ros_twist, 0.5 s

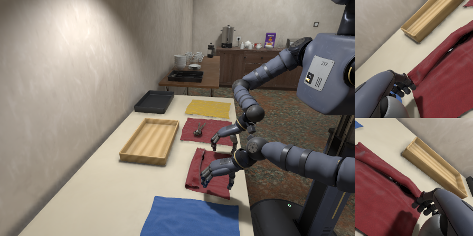R 449 -2 847, 4 -1 -100, 97 -22 5, 68, tips 15 5 124, 21 88 125, 4 88 125, -13 88 122, -27 89 109. L 512 217 847, 4 -1 -100, -95 32 -4, 68, tips 15 -5 124, 21 -88 125, 4 -88 125, -12 -89 122, -27 -88 109. Base. Camera 654 808 1409, 1 -90 -44, -100 -1 -1

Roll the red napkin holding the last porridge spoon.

right_twist: {linear: {x: -0.010, y: 0.005, z: -0.035}, angular: {x: 0.01, y: 0.08, z: 0.00}}
right_gripper: {position: 0.068}
right_thumb: {thumb_x: 0.000, thumb_y: 0.000, thumb_z: 0.000}
right_index: {index_x: 0.000, index_y: 0.000, index_z: 0.000}
right_middle: {middle_x: 0.000, middle_y: 0.000, middle_z: 0.000}
right_ring: {ring_x: 0.000, ring_y: 0.000, ring_z: 0.000}
right_little: {little_x: 0.000, little_y: 0.003, little_z: 0.001}
left_twist: {linear: {x: -0.010, y: 0.003, z: -0.034}, angular: {x: 0.01, y: 0.07, z: -0.01}}
left_gripper: {position: 0.068}
left_thumb: {thumb_x: 0.000, thumb_y: 0.000, thumb_z: 0.000}
left_index: {index_x: 0.000, index_y: 0.000, index_z: 0.000}
left_middle: {middle_x: 0.000, middle_y: 0.000, middle_z: 0.000}
left_ring: {ring_x: 0.000, ring_y: 0.000, ring_z: 0.000}
left_little: {little_x: 0.000, little_y: 0.000, little_z: 0.000}
cmd_vel: {linear: {x: 0.000, y: 0.000}, angular: {z: 0.000}}
